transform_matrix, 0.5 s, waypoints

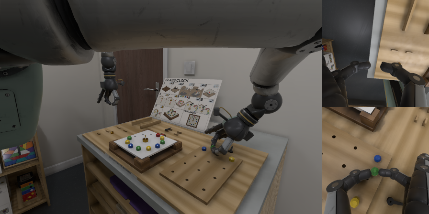R 584 -225 34, -22 57 -80, 85 51 13, 13, tips 0 -17 129, 23 92 138, 0 14 130, -23 93 137. L 486 323 126, 0 -1 -100, 7 -100 1, 18, tips 0 19 129, 23 -103 129, 0 -17 130, -23 -102 129. Base. Camera 93 -452 303, 69 69 -22, 71 -71 0
right matrix: -0.480 0.850 -0.218 0.584 0.647 0.510 0.566 -0.225 0.592 0.130 -0.795 0.034; gripper: 0.013; thumb: 0.000 -0.017 0.129; index: 0.023 0.092 0.138; middle: 0.000 0.014 0.130; ring: -0.023 0.093 0.137
left matrix: 0.998 0.066 -0.004 0.486 0.066 -0.998 -0.006 0.323 -0.005 0.005 -1.000 0.126; gripper: 0.018; thumb: 0.000 0.019 0.129; index: 0.023 -0.103 0.129; middle: 0.000 -0.017 0.130; ring: -0.023 -0.102 0.129
base: 0.000 0.000 0.000

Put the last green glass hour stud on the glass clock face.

right matrix: -0.684 0.694 0.225 0.572 0.719 0.693 0.053 -0.238 -0.119 0.198 -0.973 0.039; gripper: 0.000; thumb: 0.000 -0.015 0.128; index: 0.023 0.097 0.134; middle: 0.000 0.012 0.129; ring: -0.023 0.092 0.137
left matrix: 0.998 0.066 -0.004 0.485 0.066 -0.998 -0.007 0.324 -0.004 0.006 -1.000 0.126; middle: 0.000 -0.016 0.130; ring: -0.023 -0.103 0.129
